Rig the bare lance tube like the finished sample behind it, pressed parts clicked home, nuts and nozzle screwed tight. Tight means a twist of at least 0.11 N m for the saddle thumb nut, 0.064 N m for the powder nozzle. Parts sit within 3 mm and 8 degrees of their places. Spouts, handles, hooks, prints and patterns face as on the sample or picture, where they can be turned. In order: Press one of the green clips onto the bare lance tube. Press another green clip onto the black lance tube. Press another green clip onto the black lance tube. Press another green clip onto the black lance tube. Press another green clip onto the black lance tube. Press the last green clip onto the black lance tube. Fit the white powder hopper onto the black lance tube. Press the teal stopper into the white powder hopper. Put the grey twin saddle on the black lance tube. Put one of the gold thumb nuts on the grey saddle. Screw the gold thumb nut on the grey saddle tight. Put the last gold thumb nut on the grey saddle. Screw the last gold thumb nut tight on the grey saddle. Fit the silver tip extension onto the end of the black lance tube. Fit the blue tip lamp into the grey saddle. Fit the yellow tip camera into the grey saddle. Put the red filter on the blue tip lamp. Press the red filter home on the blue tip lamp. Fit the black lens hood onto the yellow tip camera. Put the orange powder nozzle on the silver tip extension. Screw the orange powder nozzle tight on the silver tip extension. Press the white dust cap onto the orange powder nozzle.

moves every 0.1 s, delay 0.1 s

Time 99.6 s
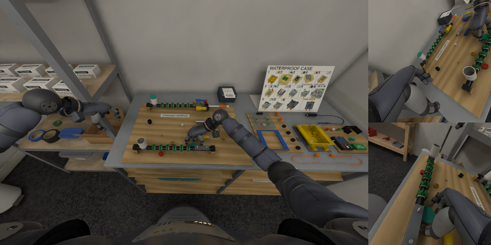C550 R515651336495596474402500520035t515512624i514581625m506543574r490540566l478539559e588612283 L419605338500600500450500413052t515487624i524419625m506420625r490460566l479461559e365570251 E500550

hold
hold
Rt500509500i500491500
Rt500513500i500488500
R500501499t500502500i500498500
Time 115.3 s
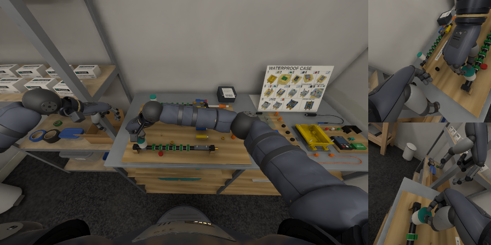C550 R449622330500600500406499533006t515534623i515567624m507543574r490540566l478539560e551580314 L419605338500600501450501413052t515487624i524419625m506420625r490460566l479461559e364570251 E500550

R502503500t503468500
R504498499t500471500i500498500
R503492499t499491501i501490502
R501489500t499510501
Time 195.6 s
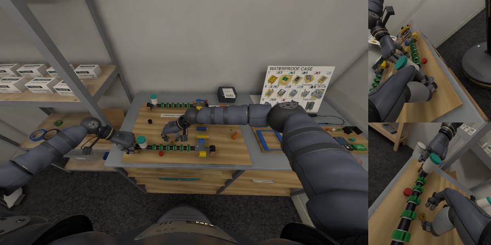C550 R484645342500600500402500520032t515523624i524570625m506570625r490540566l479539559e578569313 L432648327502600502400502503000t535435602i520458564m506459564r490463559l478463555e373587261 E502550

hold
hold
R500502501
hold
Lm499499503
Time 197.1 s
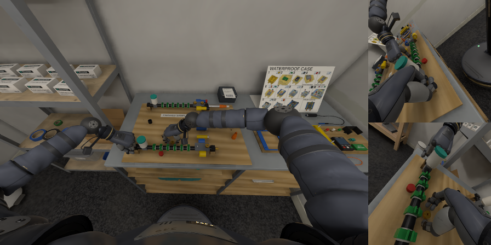C550 R484652342500600500402500520032t515523624i524570625m506570625r490540566l479539559e576573312 L432648327502600502400502503000t535435602i520458564m505460564r490463559l478463555e373587261 E502550

hold
Rt500504500i499498500m500497500
R500502501t500509500i499491500m500491500 L500510499
Rt500504499i499500500m500499500
Rt500501500i500500501m500499500 L500510500
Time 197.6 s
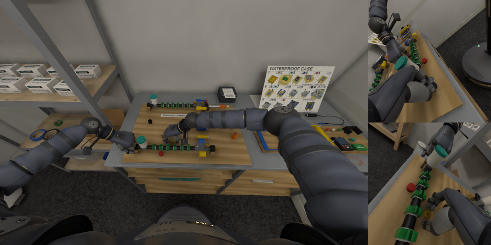C550 R484652342500600500402500520022t515528624i524565625m506565625r490540566l479539559e576573312 L432648327502600502400502503000t535435602i520458564m505460564r490463559l478463555e373587261 E502550

Rt500503500i500497500m500497500
R500500502t500502501i500496501m500496501
R500497502t500503501i500495500m500496501 Lm501498502
R500492501500499500500t500501500i500499500m500499500
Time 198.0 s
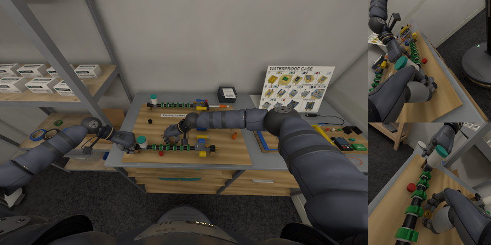C550 R484652342500600500402500520018t515530624i523564626m506563626r490540566l479539559e576573312 L432648327502600502400502503000t535435602i520458564m505460564r490463559l478463555e373587261 E502550

R503484500500497500500t501506498i500497499m500497498r500500499l500500499
R508476499500493499500t501511496i499494498m500494497r500500497l500500497
R517473495500486499500t501511497l501500497 Lm500499503
R526473491500481500500t500508498i500495499m500496499r500500497
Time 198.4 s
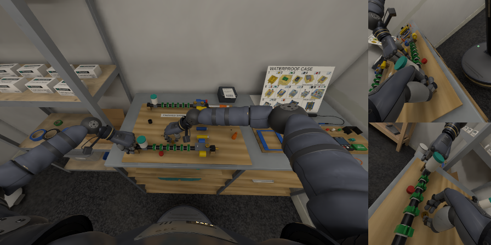C550 R486645341500600501401500515010t516535623i523560625m506560624r490540565l479539558e579569312 L432648327502600502400502503000t535435602i520458564m506460563r490463559l478463555e373587261 E502550

R533477489499477500500t499493502i501503501m500503501r500500502l500500503
R537482488499474500500t499491503m500504502r500500502l500500503
R537488487499473500500e523497490
R537492487499473500500r500500501l500500501
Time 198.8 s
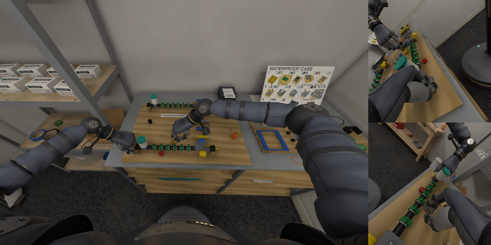C550 R501634335499600501403500477011t515535624i524560625m506560625r490540565l479539559e593567307 L432648327502600502400502503000t535435602i520458564m506460563r490463559l478463555e373587261 E502550

R535497488499474499500r500500501 Lm500498504
R532501489499476499500
R523503493499482499500
R515504496499488499500
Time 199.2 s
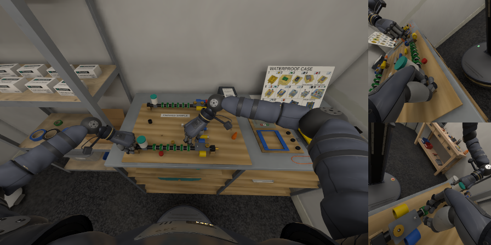C550 R514632330499600501415500447013t515533624i524561625m506561625r490540566l479539560e598567305 L432648327502600502400502503000t535435602i520458564m506460564r490463559l478463555e373587261 E502550

R507503499499494500500
R502502501499498500500 Lm499499503
hold
hold
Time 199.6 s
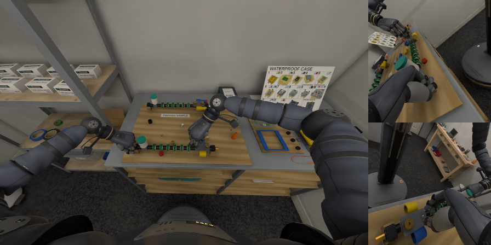C550 R519632328499600500422500438013t515533624i524561625m506561625r490540566l479539560e599568304 L432648327502600502400502503000t535435602i520458564m505460564r490463559l478463555e373587261 E502550

R494499504500501500500t500491500i500509500m500509500
R487496507500502500500m500510500 Lm501498503
R477495512500504499500t500492500i500508500e482495511
R468496515500505499500e474496514
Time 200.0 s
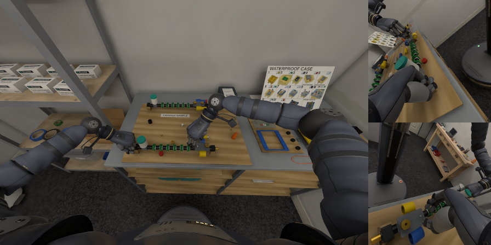C550 R516632329499600500421500439025t515527624i524567625m506567625r490540566l479539560e597568305 L432648327502600502400502503000t535435602i520458564m505460564r490463559l478463555e373587261 E502550

R462500517500505500500e469500514
R460505518500505500500t500499500e465504513
R461512518500506500500e463508511
R464519517500506500500e465511507
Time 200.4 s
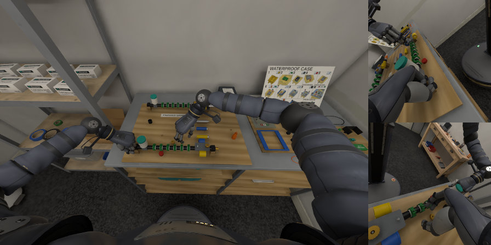C550 R501631336500600500417500445032t515524624i524570625m506571625r490540566l479539560e584567311 L432648327502600502400502503000t535435602i520458564m505460564r490463559l478463555e373587261 E502550

R469525514500505501500e468514504
R475528511500503501500
R484524509501502500500 Lm500499503
R491517506501502500500
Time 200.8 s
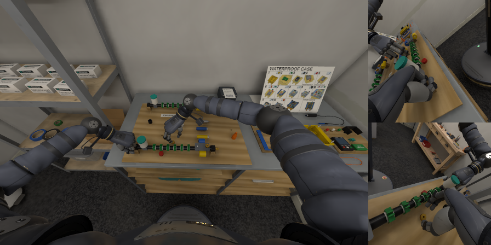C550 R487641341500600500413500451032t515523624i524570625m506571625r490540566l479539560e569574314 L432648327502600502400502503000t535435602i520458564m505460564r490463559l478463555e373587261 E502550

R497509503
hold
hold
hold
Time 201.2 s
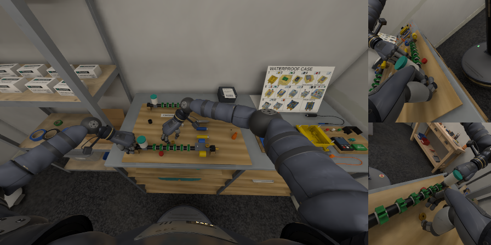C550 R485645342500600500412500452032t515523624i524570625m506571625r490540566l479539560e566576313 L432648327502600502400502503000t535435602i520458564m505460564r490463559l478463555e373587261 E502550

R500504502
R500508502
R500512502
R500515502
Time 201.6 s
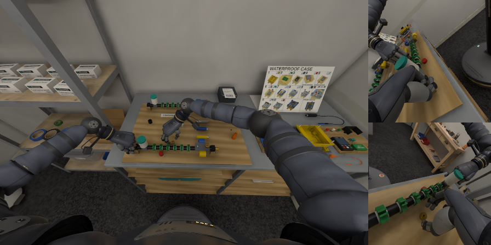C550 R485647342500600501412500452032t515523624i524570625m506571625r490540566l479539560e565578313 L432648327502600502400502503000t535435602i520458564m505460564r490463559l478463555e373587261 E502550

R500514502
R500510502
hold
hold
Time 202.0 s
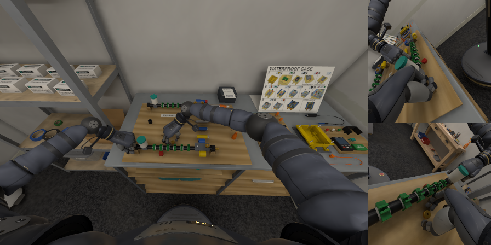C550 R485651342500600501412500452032t515523624i524570625m506571625r490540566l479539560e564580312 L432648327502600502400502503000t535435602i520458564m505460564r490463559l478463555e373587261 E502550

hold
Rt500505500i500493500m500492500
R500502502i500491500m500490500
Rt500505500i500496500m500495500
Rt500504500i500496500m500496500
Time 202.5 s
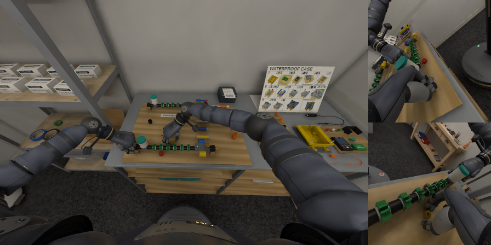C550 R485652342500600501412500452021t515527624i524563625m506563625r490540566l479539560e564580312 L432648327502600502400502503000t535435602i520458564m505460564r490463559l478463555e373587261 E502550

Rt500504500
Rt500504500
Rt500504499m500498499 Lm501498502
Rt501507498i499497499m500496498r500500497l500500498
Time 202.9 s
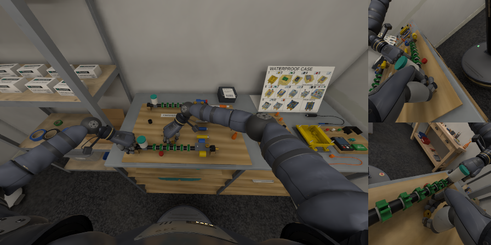C550 R485652342500600501412500452016t515530625i524562625m506562625r490540566l479539560e564580312 L432648327502600502400502503000t535435602i520458564m505460564r490463559l478463555e373587261 E502550

Rt500504499i499499500m500497499l501500497
Rt500504499i499497499m500496499r500500497 Lm500499503
Rt500505499r500500497l501501497
Rt500506499i500496499r500500497
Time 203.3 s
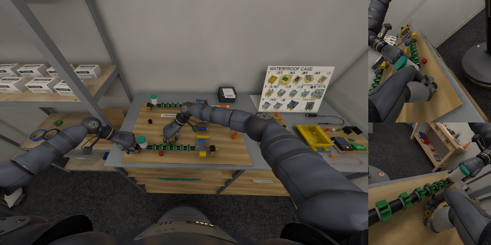C550 R485652342500600501412500452015t515532624i523561625m506561625r490540563l479539557e564580312 L432648327502600502400502503000t535435602i520458564m506459564r490463559l478463555e373587261 E502550

Rt500507498m500496498l500500498
Rr500500497l500500498
R500499501l500500498
R500495501r500501498l500501498
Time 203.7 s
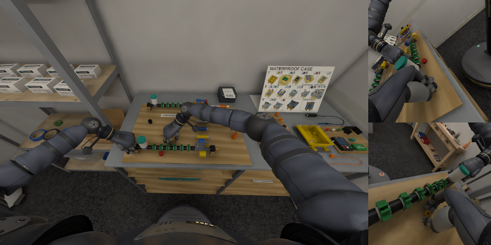C550 R485652342500600501412500452014t515532624i524560625m507560625r490540559l479539554e564580312 L432648327502600502400502503000t535435602i520458564m506460564r490463559l478463555e373587261 E502550

R501489501
R503481501499499500500e507486504
R508473499499498500500r499501499l500501499
R515469496500498500500 Lm499499503
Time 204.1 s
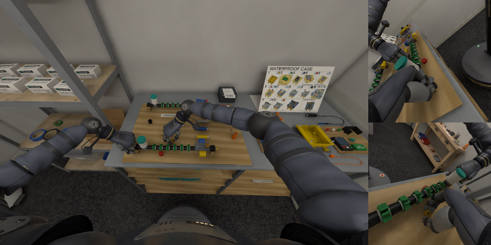C550 R486647342500600500412500452014t515532624i524560625m507560625r491541558l479540553e566577313 L432648327502600502400502503000t535435602i520458564m506460564r490463559l478463555e373587261 E502550

R523470492500497500500
R531474489499495500500t499507498r500501499l500501499
R536481486499494500500t500509498m499495499e536486493
R539488485499494500500t500510497i499496498r500501499
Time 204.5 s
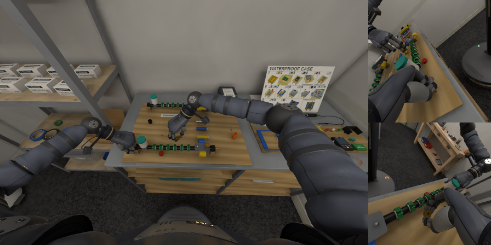C550 R497633337500600501416500446014t515532624i524560625m507560625r490542557l478542552e582568311 L432648327502600502400502503000t535435602i520458564m505460564r490463559l478463555e373587261 E502550

R540495485499495500500m500494498r500501499
R539502486499495500500t500510497i499495498 Lm501499502
R532506489500495499500t500508498i499496500
R521507493500496499500t500507498m500495498e515499492
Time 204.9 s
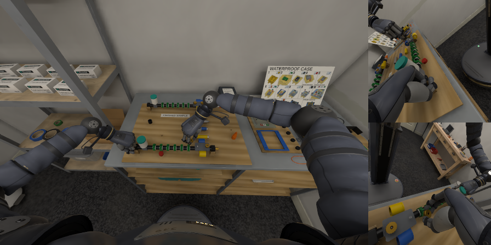C550 R512631331499600501419500441013t515533624i524560624m506560626r490543556l478542551e594568307 L432648327502600502400502503000t535435602i520458564m505460564r490463559l478463555e373587261 E502550

R511506497t500508498e508497496
R504504500499499500500t500507498i500497499 Lm500498503
Rt499505499i500498499m500496499r500500501
R499501502t499503499i500499499m500497499r500500502l501499502
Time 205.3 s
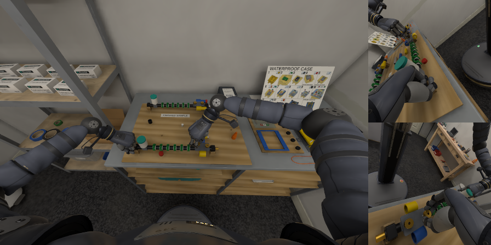C550 R519633328500600501422500437013t515532624i524560626m507560626r490543556l478542551e599567304 L432648327502600502400502503000t535435602i520458564m506460564r490463559l478463555e373587261 E502550

Rr500499503
Rr500499503l501499503
Rt500504499l500499502
R500502502t500506499
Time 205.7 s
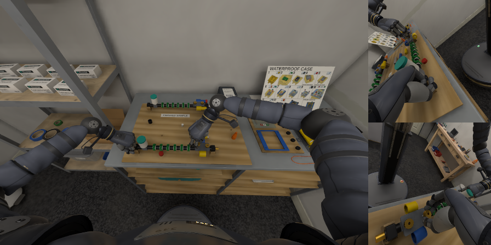C550 R518633328500600500422500437014t515531624i524560625m507560626r490542559l479541554e599567304 L432648327502600502400502503000t535435602i520458564m505460564r490463559l478463555e373587261 E502550

R500504502501500501500t501507499i499498500m499496498
R499507502t501508498m499495498r500501499l500500499
R499509502501500501500t500507498r500501498l500501498
R500508502t500505498i500498499m500497498
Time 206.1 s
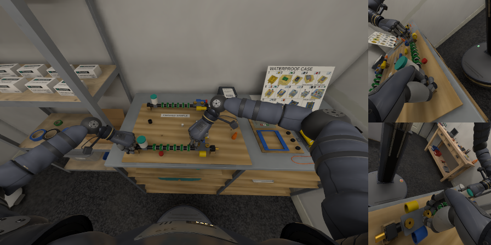C550 R518635328499600502422500437013t515532624i523560626m506560626r490542559l478540554e599569304 L432648327502600502400502503000t535435602i520458564m505460564r490463559l478463555e373587261 E502550

R500506502t499503499m500497499r499500500l501500500
Ri500499499r500499501
Rt499506499i500498500r500499502l501499502
Rt500508498i499498499m500496498r500500501l501500500
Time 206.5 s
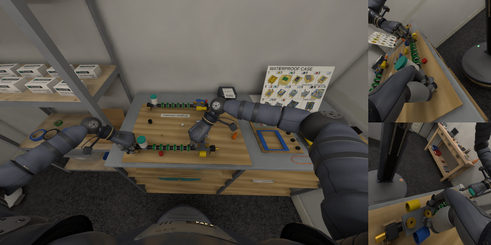C550 R518636328498600502422500437013t515532624i524560625m506560625r490541560l479540554e599569304 L432648327502600502400502503000t535435602i520458564m505460564r490463559l478463555e373587261 E502550

Ri499497499r500501499l500501499
R499501502499502500500t499506499
R499501502499509500500t499505499i500498500m500497499r500500499
R499501502500519500500t499507499
R500502502501533500500
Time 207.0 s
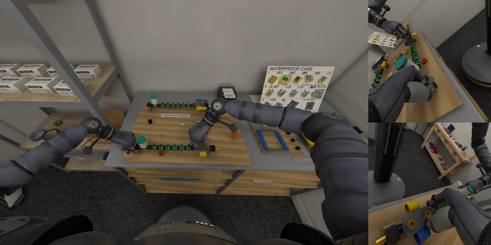C550 R518636328499600502414500449014t515531625i524560625m506560625r490542559l478541553e602569302 L432648327502600502400502503000t535435602i520458564m505460564r490463559l478463555e373587261 E502550

R500502502500544500500t499505499l500499500e526484485
R499501502500542501500r500500501l500499501
R499502502500535501500t500504499m500497499
R500502502500531500500t500503499i499499500r500499502l501500502e506484497
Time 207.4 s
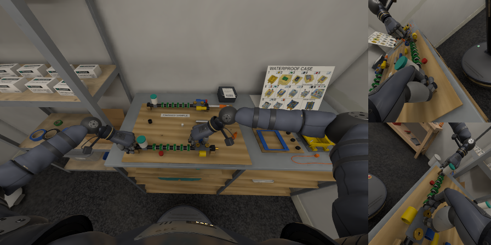C550 R518636328500600503400500506014t514531625i524560625m506560625r490542559l478540554e610563297 L432647327502600502400502503000t535435602i520458564m506460564r490463559l478463555e373587262 E502550

R500502502499530500500t500503499m500498499r500499502l501500502
R499502501499529500500t500502499r500499502
R499502501500530500500t501502499i500500499r500500502l500499502
R500502502500532500500r500500502
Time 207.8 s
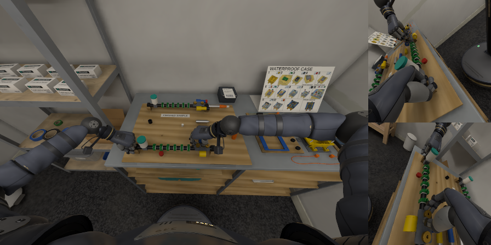C550 R518637328501600503412500547015t513531624i523560625m506560625r490541562l479540556e612564295 L432648327502600502400502503000t535435602i520458564m505460564r490463559l478463555e373587261 E502550

R500502502500539500500m500498500l500499502
R499501502500546500500t502506499i500498500m500497499e487531502 Lm500499503
R499501503500551500500t502510498i499495499m500494498r500500499l501501499
R499501503500553500500t502511498r500500497l501501498e466530515
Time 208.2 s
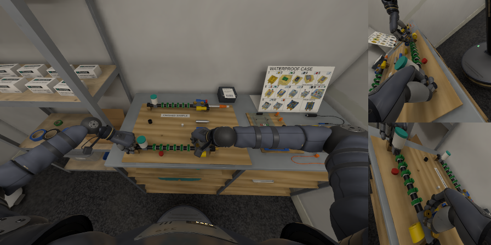C550 R518637328502600502450500586014t514531624i524561625m506560626r490541563l478539557e610573294 L432648327502600502400502503000t535435602i520458564m505460564r490463559l478463555e373587261 E502550

R499501503500554500500t502510498
R499501502500553499500t502507498i499497499m500496498r500500497l500500498e454529516
R500501502500543499500t502506499i500498500m500497499r500500497l500500498
R500501502499530499500t502505499i500499500r499501498
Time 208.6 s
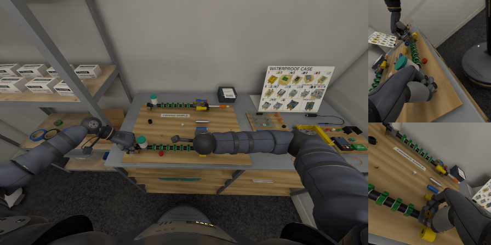C550 R518637328502600501524499597014t514532625i524560625m506560625r490541560l479540555e594586300 L432648327502600502400502503000t535435602i520458564m505460564r490463559l478463555e373587261 E502550

R500501502499516499500t502504499m500498499r499501500
R499501501499506499500t502503499r500500502l500500501
Ri500499499r500500503l500500502
hold
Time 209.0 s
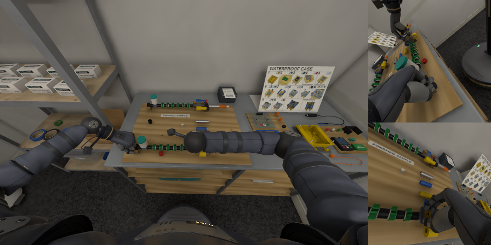C550 R518637328502600500544499590015t515531624i524560626m506560626r490541560l478540555e587591301 L432648327502600502400502503000t535435602i520458564m505460564r490463559l478463555e373587261 E502550

Rt501502500i500499500r500500502 Lm500498502
R500501502500498500500t500501500m500499500r500499500
R500501502500494500500t500499500i500500501m500501500r500500499l500500499
R500501502500484501500t500498500i500502500m500502500e516488499
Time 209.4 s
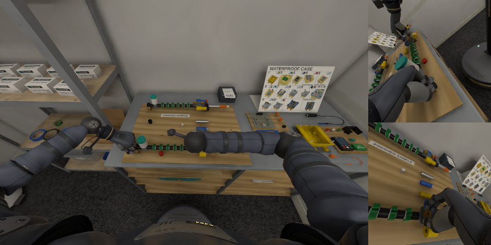C550 R518637328502600500541499591015t514531625i524561626m506560626r490541562l478540556e587590301 L432648327502600502400502503000t535435602i520458564m505459564r490463559l478463555e373587261 E502550

R501501501500474502500t500497500i500504500m500504500
R501501501499462502500t500496500i500505500m500504500
R500501501499452501500i500504500
R500501501500448500500t500499500i500503500m500503500r500500502l500500501e540471484 Lm501499503
